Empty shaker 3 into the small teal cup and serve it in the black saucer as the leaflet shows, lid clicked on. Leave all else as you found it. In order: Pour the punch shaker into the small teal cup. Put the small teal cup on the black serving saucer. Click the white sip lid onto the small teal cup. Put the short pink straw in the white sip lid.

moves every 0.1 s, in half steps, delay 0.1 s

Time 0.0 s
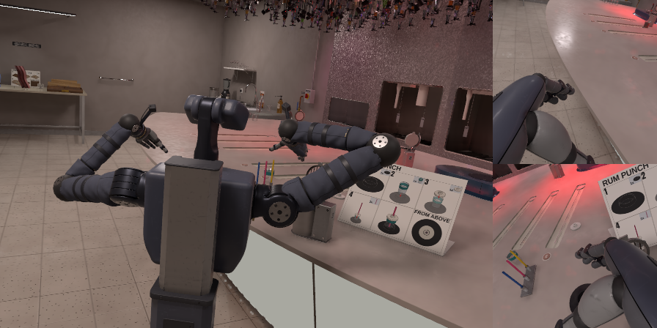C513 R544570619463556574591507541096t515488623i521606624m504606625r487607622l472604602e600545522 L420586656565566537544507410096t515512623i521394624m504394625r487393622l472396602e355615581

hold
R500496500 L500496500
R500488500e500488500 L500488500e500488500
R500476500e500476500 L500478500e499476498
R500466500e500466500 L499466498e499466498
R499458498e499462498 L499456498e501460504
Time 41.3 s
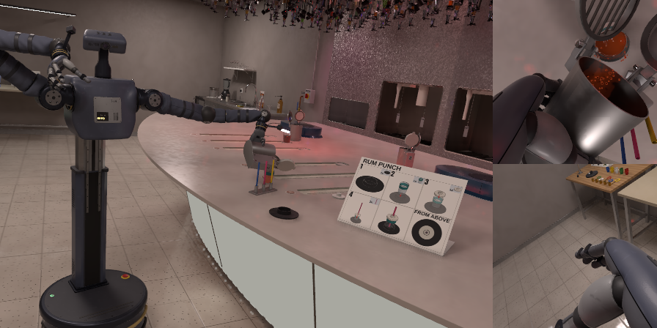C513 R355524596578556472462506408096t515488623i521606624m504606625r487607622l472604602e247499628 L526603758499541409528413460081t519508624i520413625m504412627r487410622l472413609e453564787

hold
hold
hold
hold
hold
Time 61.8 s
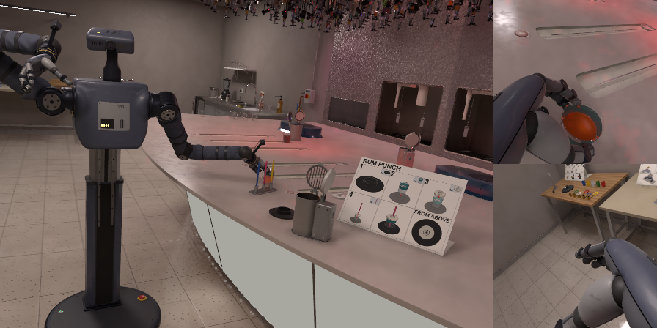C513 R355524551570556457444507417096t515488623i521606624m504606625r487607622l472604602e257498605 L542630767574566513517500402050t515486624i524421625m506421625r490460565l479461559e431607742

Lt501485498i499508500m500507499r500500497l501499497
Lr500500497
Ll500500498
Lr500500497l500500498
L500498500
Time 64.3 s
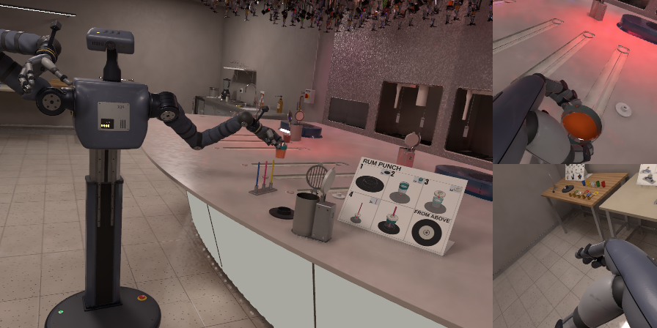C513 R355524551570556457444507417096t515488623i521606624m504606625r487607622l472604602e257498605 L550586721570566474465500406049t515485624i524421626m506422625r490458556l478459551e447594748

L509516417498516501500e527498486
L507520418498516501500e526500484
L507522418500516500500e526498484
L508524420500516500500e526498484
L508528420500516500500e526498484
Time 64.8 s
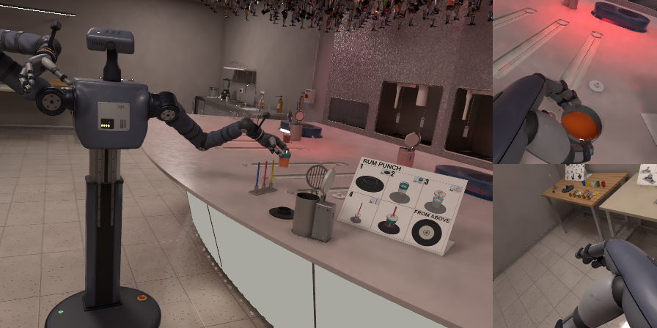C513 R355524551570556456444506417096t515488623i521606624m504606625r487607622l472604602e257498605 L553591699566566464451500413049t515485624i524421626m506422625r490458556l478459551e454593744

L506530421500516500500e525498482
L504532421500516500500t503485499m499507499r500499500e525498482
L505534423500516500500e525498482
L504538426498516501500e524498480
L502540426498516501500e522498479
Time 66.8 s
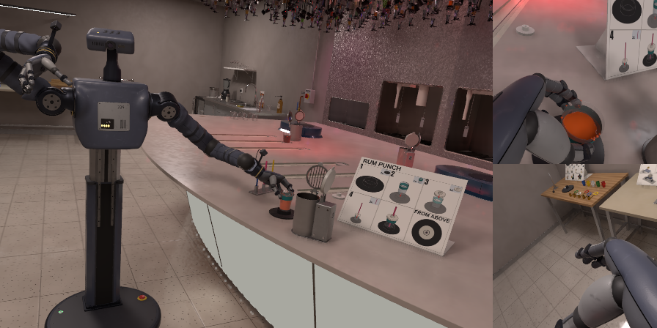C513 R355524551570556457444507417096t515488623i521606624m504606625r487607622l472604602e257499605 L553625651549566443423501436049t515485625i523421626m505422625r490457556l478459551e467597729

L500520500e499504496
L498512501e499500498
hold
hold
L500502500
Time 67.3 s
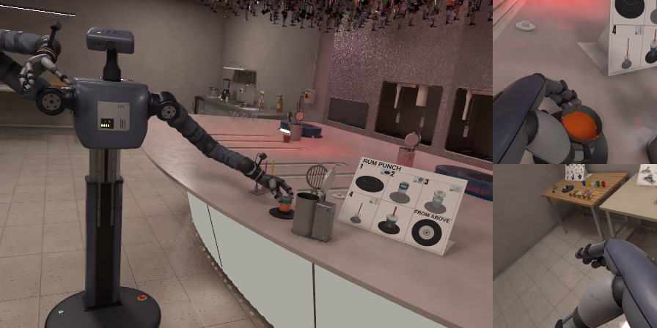C513 R355524551570556457444507417096t515488623i521606624m504606625r487607622l472604602e257498605 L553628651549566443423501436049t516485625i523421626m506422625r490457556l478459551e466598729

Lt500489498i500506499m500505498
Lt500496500i500502500m500502500
L500502500t500501500i500499500m500499500
Lt500502500i500498500m500498500
Lt500503500i500497500m500496500
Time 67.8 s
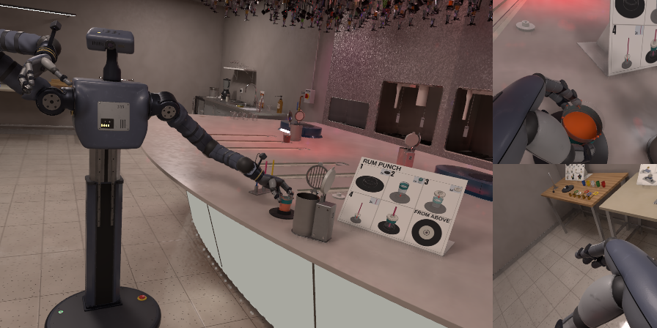C513 R355524551570556457444507417096t515488623i521606624m504606625r487607622l472604602e257498605 L553628651549566443423501436052t516487625i524420626m506421625r490457556l478459551e466598729

Lt500504500i500496500m500496500
Lt500508500i500493500m500492500r500501502l500500503
Lr500502506l500501503
Lt499504500r500501504l501502506
Ll500501503
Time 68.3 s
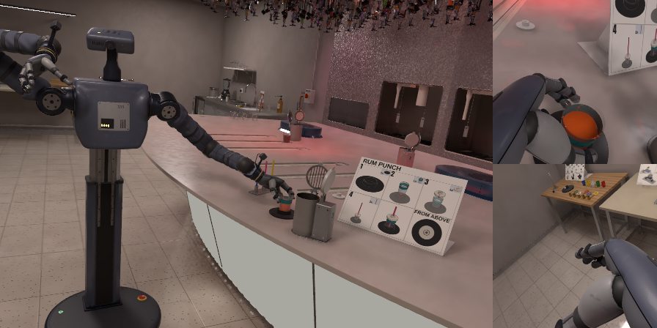C513 R355524551570556457444507417096t515488623i521606624m504606625r487607622l472604602e257498605 L553629651549566443423501436067t516495625i524412626m506413625r490459560l478459553e466598729

Lm501499500r500500502
Ll500500502
Lr500500502
L500500500r500500502
Lr500500502l501500502
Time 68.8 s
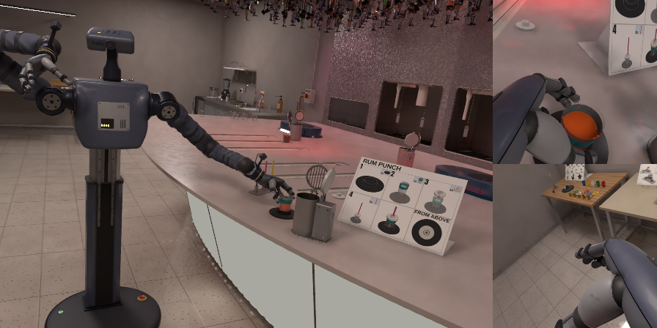C513 R355524551570556457444507417096t515488623i521606624m504606625r487607622l472604602e257498605 L553629651549566443423501436069t515495625i524412626m507411625r490459563l478460558e466598729

L499498503r500500502
L492486512
L481474522r500501501
L472462532
L467454543500498500500r500501501e478482543
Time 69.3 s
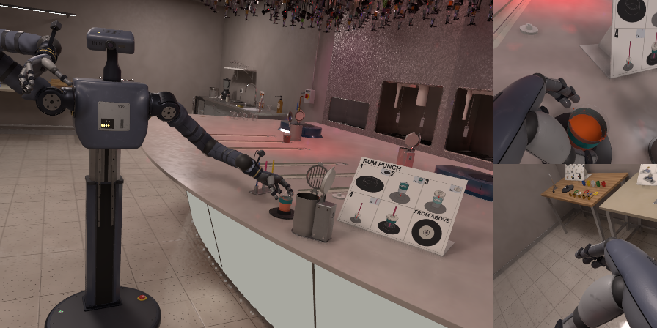C513 R356524551570556457444507417096t515488623i521606624m504606625r487607622l472604602e257498605 L551625654549566443423501436069t515495625i524412626m507411625r490459565l479460559e464597732

L471446558500492500500e473480547
L482444571500488500500e469484542
L504452584500482500500e472490532
L527464593500476500500e479492523
L546474592500476500500e490492512
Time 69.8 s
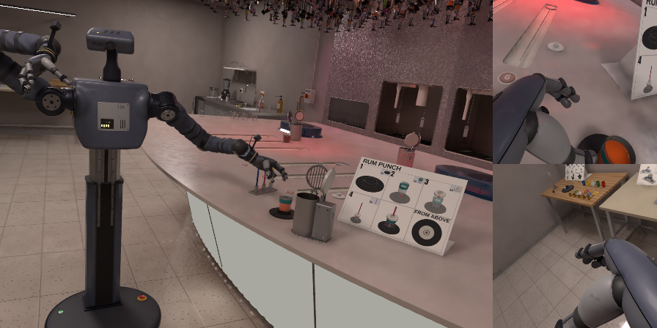C513 R355524551571556457444507417096t515488623i521606624m504606625r487607622l472604602e257499605 L547611673555566448431500428069t515495625i524412626m507411625r490460566l479460559e457593743

L558482589500476500500e500492504
L565488586500476500500e508494499
L569492585500476500500e518492495
L570494582500478500500e522490491
L570492582500478500500e526486490
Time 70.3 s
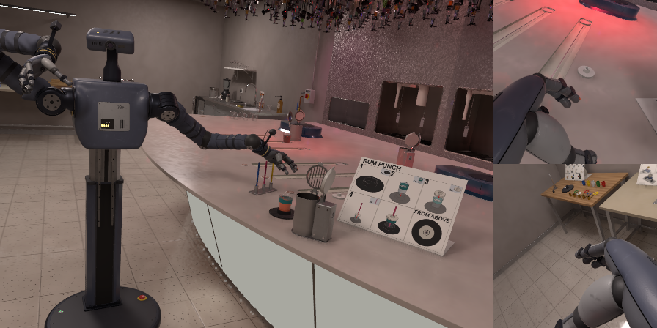C513 R355524551570556457444507417096t515488623i521606624m504606625r487607622l472604602e257499605 L564608697564566461448500414069t515495625i524412626m507411625r490460566l479460559e457591744

L568492583500476500500e529484487
L565492580502476499500e533482485
L554494567502480499500e529484487
L538494550500486500500
L521494526500492500500
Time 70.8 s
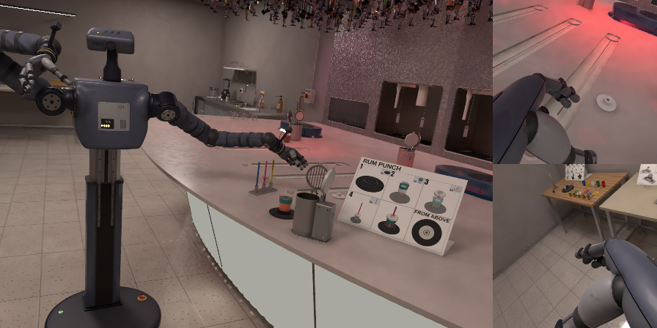C513 R355524551570556457444507417096t515488623i521606624m504606625r487607622l472604602e257499605 L580606718570566474465500406069t515495625i524412626m507411625r490460566l479460559e465587741

hold
hold
hold
hold
Lt500501500i499497500m499506499
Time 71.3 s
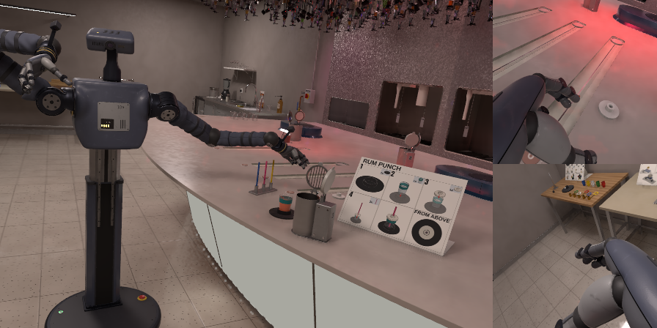C513 R355524551570556457444507417096t515488623i521606624m504606625r487607622l472604602e257499605 L582605720571566476467500405069t515495625i524412626m507411625r490460566l479460559e466586740

Lt500507500i496492500m498522491
Lt500513499i494486499m499541469
Lt500515498i493486498m500535458
Lm502520461
hold
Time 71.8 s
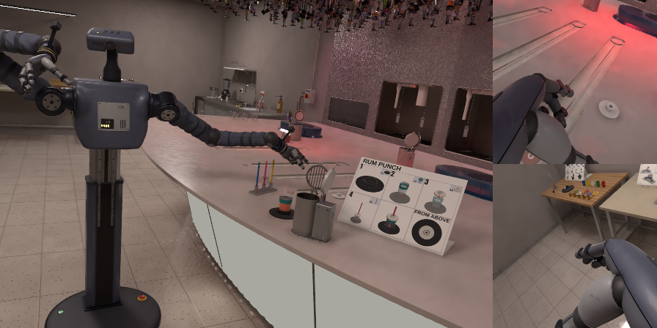C513 R355524551570556457444507417096t515488623i521606624m504606625r487607622l472604602e257499605 L582605720571566476467500405070t515509624i517395624m505453589r490460566l479460559e466586740

hold
Lm500501497
hold
B502500501
B509500505
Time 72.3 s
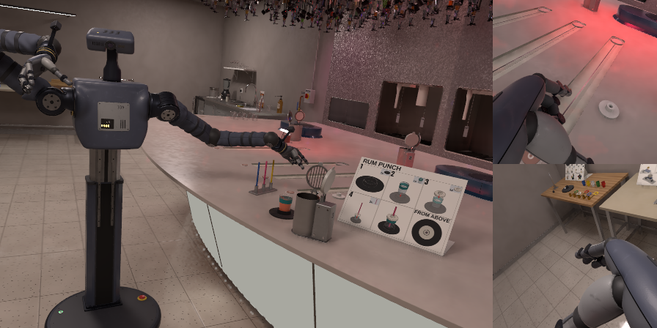C513 R355524551570556457444507417096t515488623i521606624m504606625r487607622l472604602e257499605 L582605720571566476467500405072t515512623i516394624m506457574r490460566l479460559e466586740

B519500511
L502502495 B529500516
B537501520
L502502495 B545501525
B553501529
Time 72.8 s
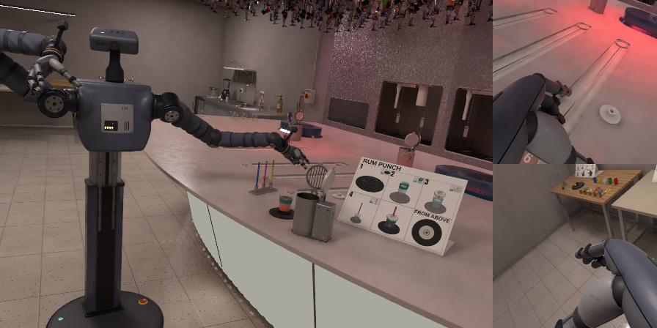C513 R370524539573556461449507414096t515488623i521606624m504606625r487607622l472604602e266499589 L585605722572566480473500404072t515512623i516394624m506457574r490460566l479460559e468586735

R502500499 B559501532
L502502499 B564502537
R505502496 B567502540
B569503541
B569503540
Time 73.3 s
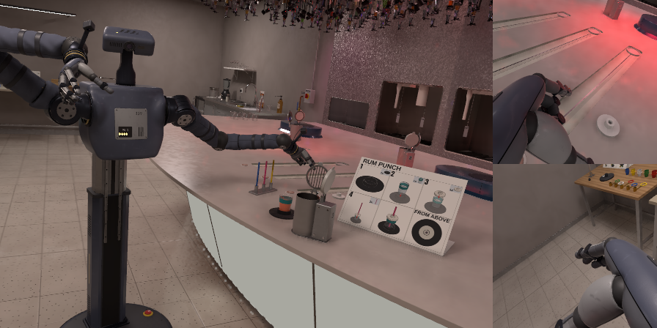C513 R405524513577556471461507408096t515488623i521606624m504606625r487607622l472604602e295498551 L594605722574566490486500401072t515512623i516394624m506457574r490460566l479460559e476586721

B568503539
B566502536
B562502535
B557502533
B550502530
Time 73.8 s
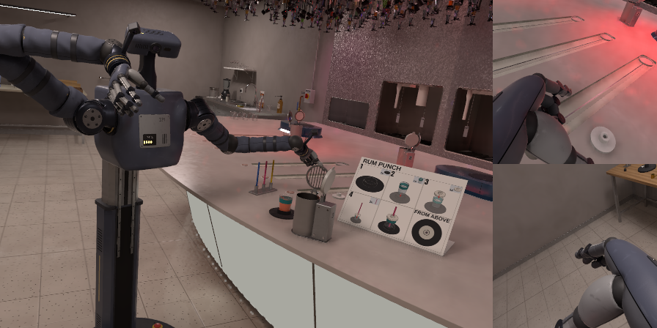C513 R447524490581556482474507404096t515488623i521606624m504606625r487607622l472604602e332498512 L604606725575566501501500400072t515512623i516394624m506457574r490460566l479460559e487586707

B543501524
B534501519
L497498503 B525501514
R493498503 L498498501 B515500509
hold
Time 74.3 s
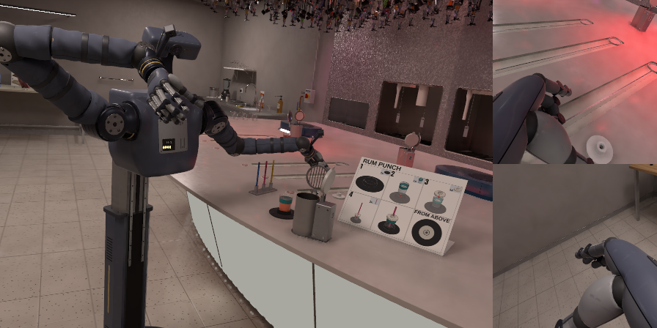C513 R471524481582556489482507402096t515488623i521606624m504606625r487607622l472604602e358498492 L609606728574566506508500400072t515512623i516394624m506457574r490460566l479460559e494586700

hold
hold
hold
hold
hold
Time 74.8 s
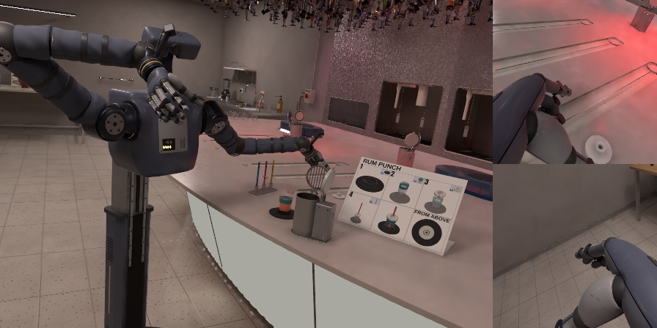C513 R470524481582556489482506402096t515488623i521606624m504606625r487607622l472604602e359499490 L609605728575566506509500400072t515512623i516394624m506457574r490460566l479460559e495586699

hold
hold
hold
hold
hold
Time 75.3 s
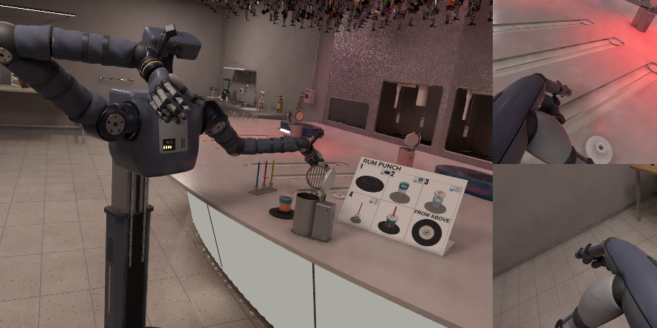C513 R470524481582556489482507402096t515488623i521606624m504606625r487607622l472604602e359499490 L608606728575566506509500400072t515512623i516394624m506457574r490460566l479460559e495586699

hold
L509514501t500489502i499505502
L518530502t500483502i499512502
L524538501t500484501
L527540503t500489500i500512500
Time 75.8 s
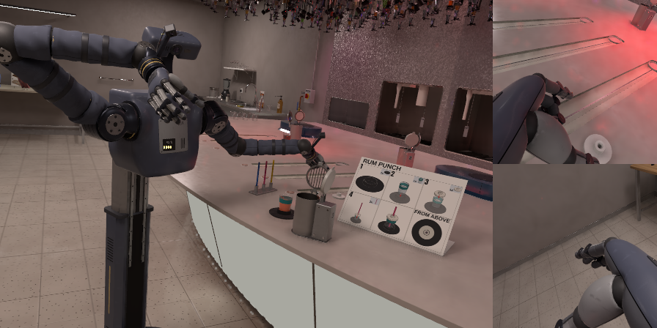C513 R470524481582556489482507402096t515488623i521606624m504606625r487607622l472604602e359499490 L611610728575566506509500400055t515500625i515403626m506457574r490460566l479460559e497587698

L529540502t500489500i500510500
L526540501t500487500i500510500e526496490
L524540501t500493500i500511500
L524540501i500510500
L526540501t500498500i500504500
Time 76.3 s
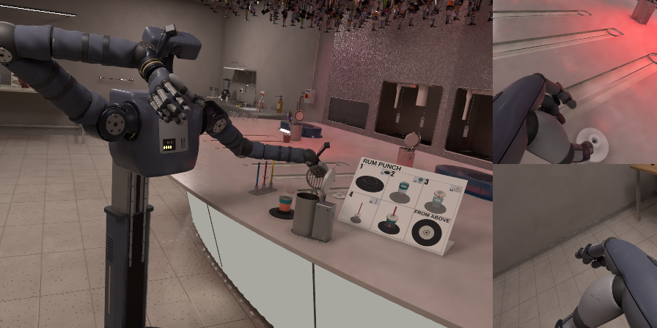C513 R470524481582556489482507402096t515488623i521606624m504606625r487607622l472604602e359499490 L618621729575566507509500400031t515484625i515420626m506457574r490460566l479460559e504587695

L526542501i500503500
L527540503t500501500i500502500
L524536501t501494499i501510499m500500499r500500499l500500499
L522532500t500499500i500501500m500500501r500499500l500501500
L518530502t500499500m500500501r500499500
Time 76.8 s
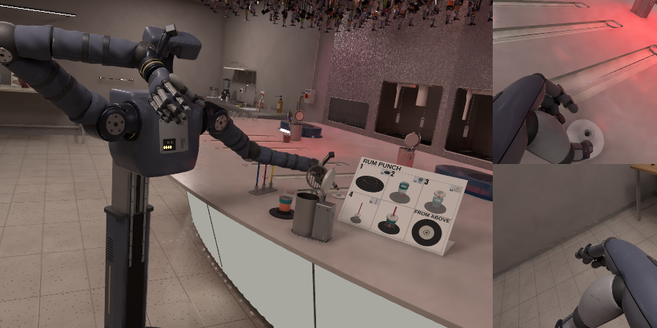C513 R471524481582556489482507402096t515488623i521606624m504606625r487607622l472604602e359499490 L625632729575566506509500400024t515481624i515428625m506457573r490460566l479460559e513588689

L516526502r500500501
L515524501
L513522501
L511518500
L506512500
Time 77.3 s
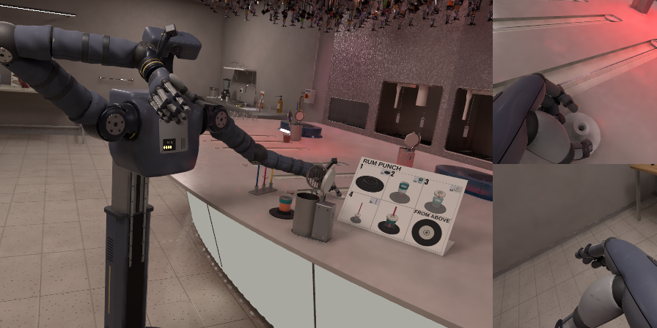C513 R471524481582556489482507402096t515488623i521606624m504606625r487607622l472604602e359499490 L630638730575566506509500400026t515482625i515425626m506457575r490460567l478461559e520590682

hold
hold
hold
Lt500494500i500506500
hold
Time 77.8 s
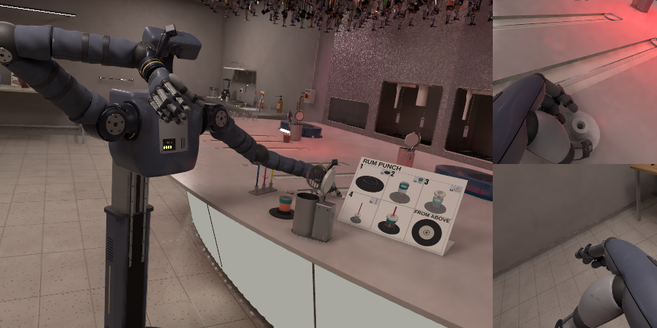C513 R471524481582556489482507402096t515488623i521606624m504606625r487607622l472604602e359499490 L630639730575566506509500400026t515482625i515425626m506457575r490460567l478461559e522590680

Lt500494500i500507500
Lt500495500i500507500
Lt500495500i500507500
Lt500496500i501507500
Lt500495500i501507500
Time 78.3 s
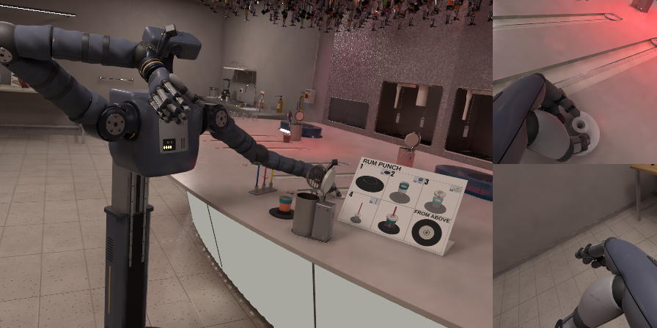C513 R471524481582556489482507402096t515488623i521606624m504606625r487607622l472604602e359499490 L630639730575566506509500400012t515473625i515436626m506457575r490460567l478461559e522590680

Lt500497499i500505499
Lt500491497i501510496m500500498r500500498l501499499
Lt501484495i502516494m500500497r500500497l501500497
Lt502482495i503517494m500500497r500500497
Lm500500497r500500497l501500497
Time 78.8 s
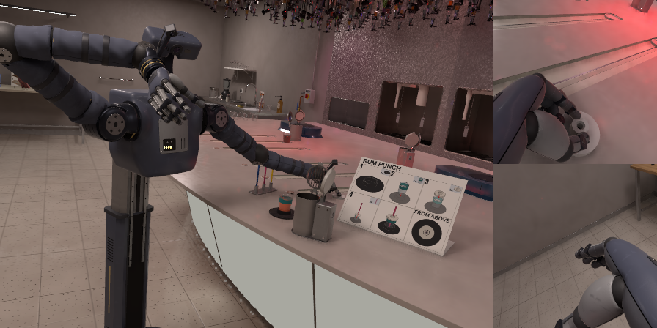C513 R471524481582556489482507402096t515488623i521606624m504606625r487607622l472604602e359499490 L630639730575566506509500400009t515472624i515439625m506457572r490460564l479461558e522590680

Lt502482495m500500497r500500497
Lm500500497r500500497l501499498
Lm500500497r500500497l500500498
L500488500
L500470500m500500497r500499497l500500498
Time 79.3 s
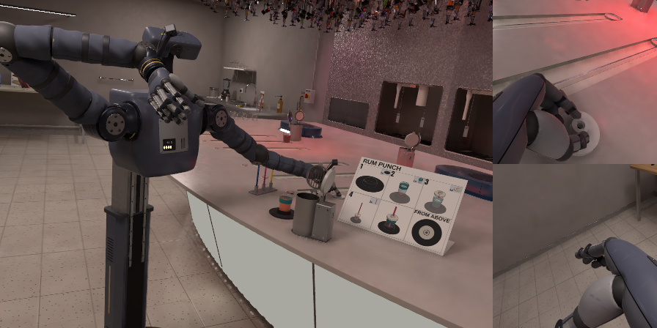C513 R471524481582556489482507402096t515488623i521606624m504606625r487607622l472604602e359499490 L630639730575566506509500400008t515471624i516439626m507456568r490460560l479461554e522590680

L499446498e482480532
L498426490500504500500m500500497r500499498l500499498e476470543
L496412478500508500500
L492408469500510500500m500499498r499499498l500499499
L491412459500510500500
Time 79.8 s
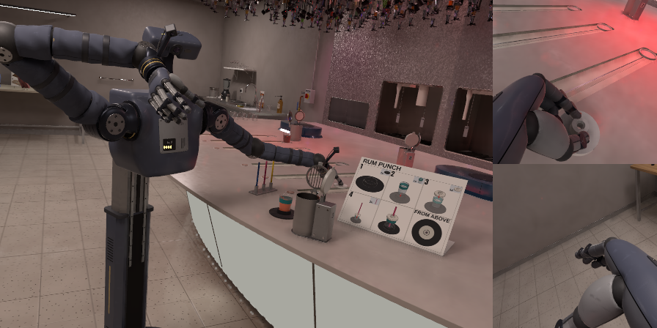C513 R471524481582556489482506402096t515488623i521606624m504606625r487607622l472604602e359498490 L630622727575566504505500400009t515471624i516439626m507456564r490459557l479460552e516584688

L491414448500512500500
L490418440500512500500m500499499r500498499l500499500
L488420436500512500500e487488516
L488430440500510500500e492488512
L491444454500508500500e498490507
